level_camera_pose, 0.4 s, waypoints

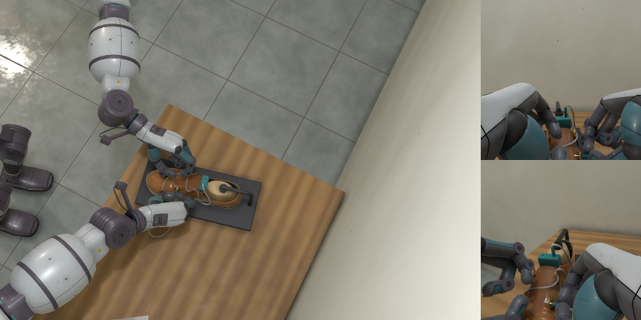R -97 1544 457, 13 78 62, 98 -1 -20, 0, tips 25 46 133, 28 66 136, 9 56 79. L -90 1515 507, 33 73 -59, -90 43 3, 3, tips 24 -41 133, 27 -75 135, 8 -55 93. Base. Camera 1613, 5 94 34, 100 -5 0
R476886364513578562598499480000t500500500i500500500m500500500 L478879377533573441410543503003t500500500i500500500m500500500 B500500500

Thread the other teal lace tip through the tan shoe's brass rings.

R476886364514578561598499479000t500503498i501496498 L477879375534579450409541503003
